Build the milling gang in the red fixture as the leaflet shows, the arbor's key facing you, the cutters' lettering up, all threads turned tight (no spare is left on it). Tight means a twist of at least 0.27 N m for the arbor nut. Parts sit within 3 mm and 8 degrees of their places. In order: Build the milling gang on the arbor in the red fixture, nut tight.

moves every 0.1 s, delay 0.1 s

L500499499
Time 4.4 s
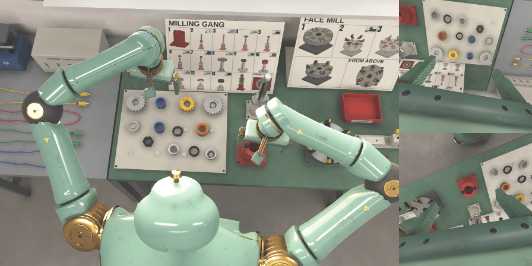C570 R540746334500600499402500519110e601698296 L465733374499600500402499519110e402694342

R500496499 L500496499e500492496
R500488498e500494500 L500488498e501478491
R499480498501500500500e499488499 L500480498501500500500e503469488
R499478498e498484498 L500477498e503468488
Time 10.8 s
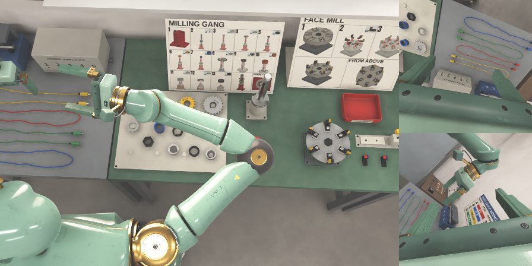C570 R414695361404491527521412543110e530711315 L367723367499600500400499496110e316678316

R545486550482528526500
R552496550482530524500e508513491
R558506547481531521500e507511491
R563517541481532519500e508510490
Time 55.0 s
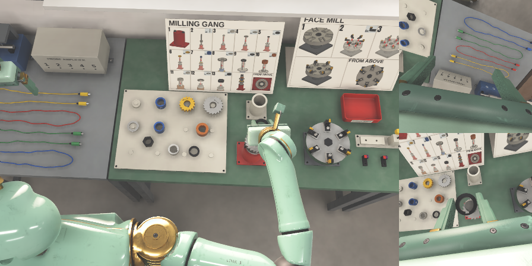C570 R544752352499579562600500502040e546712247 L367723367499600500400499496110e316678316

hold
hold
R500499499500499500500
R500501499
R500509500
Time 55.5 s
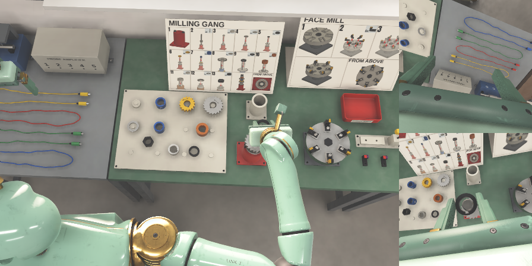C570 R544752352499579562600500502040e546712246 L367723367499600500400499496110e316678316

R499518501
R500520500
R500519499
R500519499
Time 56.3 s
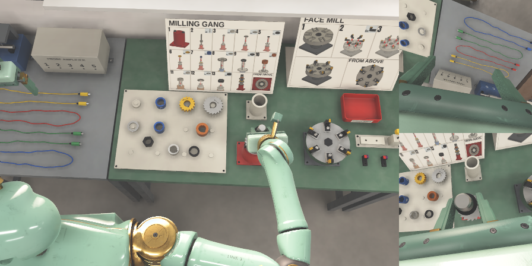C570 R544768352499579561600500502040e546713247 L367723367499600500400499496110e316677316

R499540500
R499529500
R499517500
R499507500
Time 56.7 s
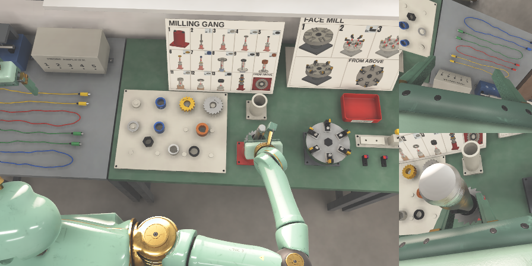C570 R544785352499579562600500503040e547716251 L367723367499600500400499496110e316678316

hold
hold
hold
R499500500500499500515
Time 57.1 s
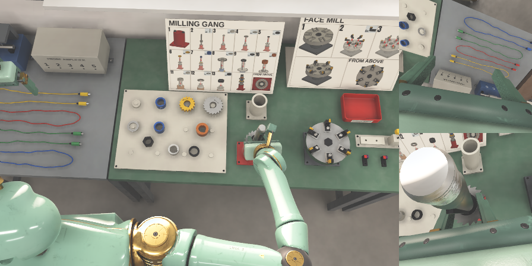C570 R544787352499579562600500502040e547716252 L367723367499600500400499496110e316678316

R500496500
R500483500500500500500
R500470499
R500457499e497496489
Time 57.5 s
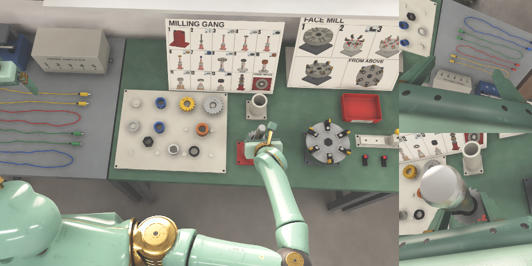C570 R544782353498579562600500503055e547715251 L367723367499600500400499496110e316678316

R500449499e497497489
R500445499e498497492
R498446501500500500526e499495498
R488457509500501500500e502498510
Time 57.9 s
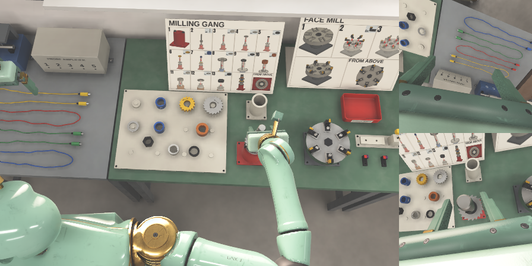C570 R544761352498579562600500503057e546713246 L367723367499600500400499496110e316678316

R476470519500502500500
R466485528500503500500
R461498531500503501500
R459508532500504501500
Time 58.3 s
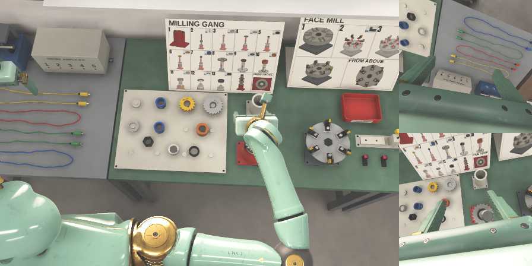C570 R533750362501579562600500499081e547713255 L367723367499600500400499496110e316678316

R460515531500504500500
R464525529500504500500
R467533526501504500500
R470538524501504500500
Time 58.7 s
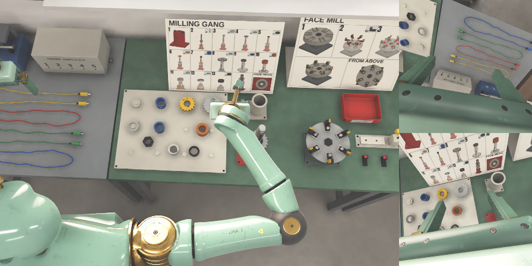C570 R517759375504579561600500493081e548720275 L367723367499600500400499496110e316678316

R471540522500504500500
R471540522500504500500
R471540522500503500500e484522536
R471540523500503500500
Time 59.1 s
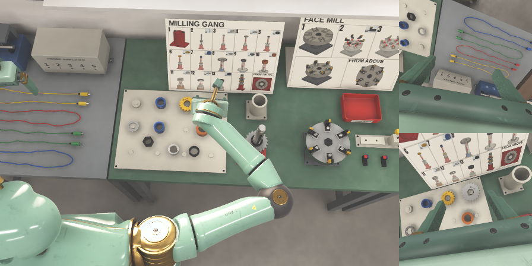C570 R504776385508579561599500488081e544730291 L367723367499600500400499496110e316678316

R472539523501504500500
R472540522501504500500
R472541522500504500500
R475543520500504500500
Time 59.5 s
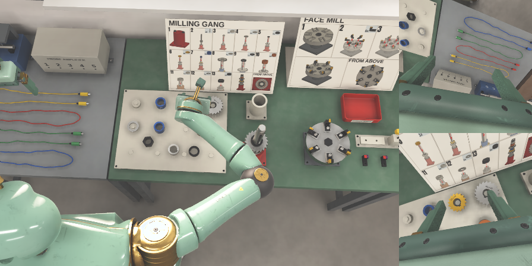C570 R492793395511579561598500482081e535741306 L367723367499600500400499496110e316678316

R478544517500504500500
R486540511
R493534505500501500500
R498520501
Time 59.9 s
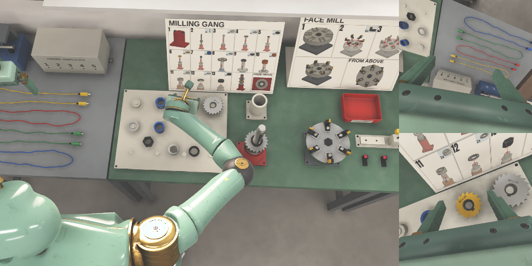C570 R484811402514579560598500478081e523751315 L367723367499600500400499496110e316678316

hold
hold
hold
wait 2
R502507499500501500500
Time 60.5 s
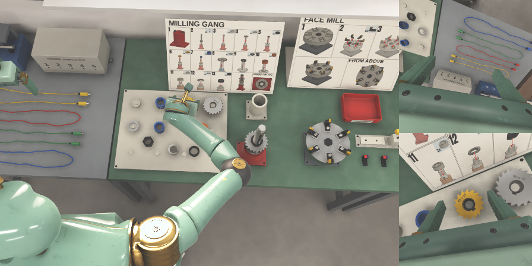C570 R484814402514579560597500478081e521754316 L367723367499600500400499496110e316678316

R503515499
R502517499
R501514499
R500508499
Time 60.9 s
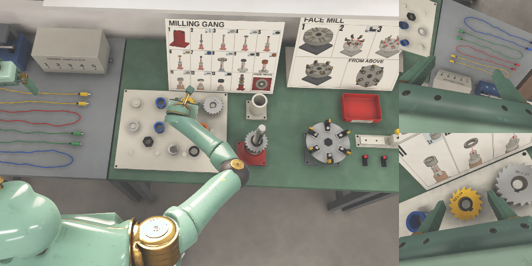C570 R485820402514579560597500477081e520756315 L367723367499600500400499496110e316678316

R500503499
hold
R499499500501500500460
R500499500501500500460
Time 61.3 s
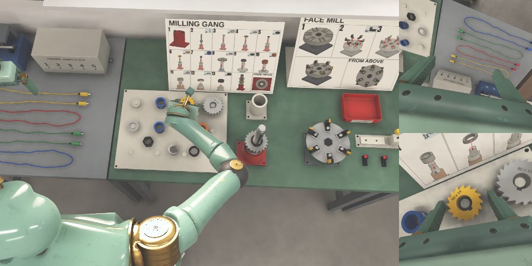C570 R485822402514579560597500477078e520757315 L367723367499600500400499496110e316678316

R500499499500500500460
R500500499500500500490
R500498500500500500490
R500487499500501500490
R502473499
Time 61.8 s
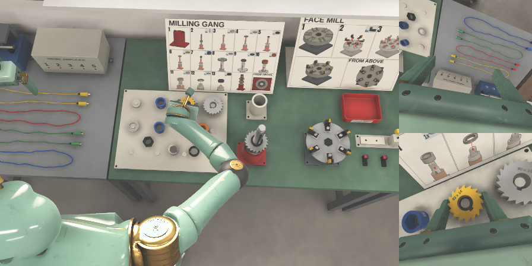C570 R485821402514579560597500477061e520757315 L367723367499600500400499496110e316678316

R506460495500502500500
R512453490500504500500
R519452485500506500500
R525456481500507500500
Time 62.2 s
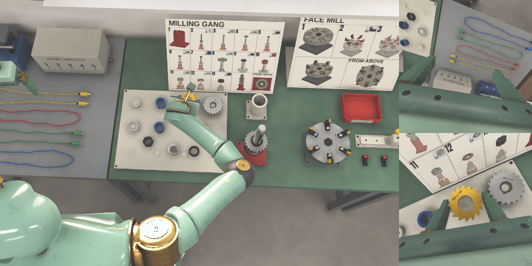C570 R487807400516579560596500473061e525751313 L367723367499600500400499496110e316678316

R528460478500507500500
R529461476500507500500
R530461476500507500500
R530461476499507499500
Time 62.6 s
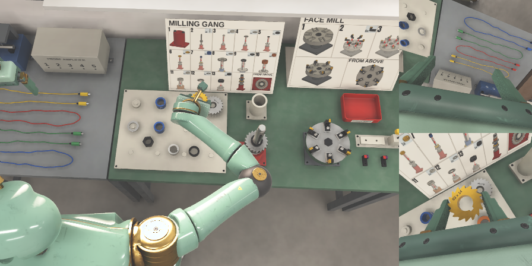C570 R498789391522579558593501464061e535741306 L367723367499600500400499496110e316678316

R530461476499507499500
R530461476500507500500
R530462476500507500500
R531462476500506500500
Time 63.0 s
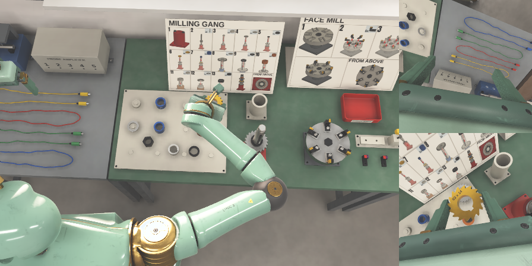C570 R510773380528579555589500455061e542732295 L367723367499600500400499496110e316678316

R531462475500506500500
R531463474500507499500
R534469472500507499500
R537477470500507500500
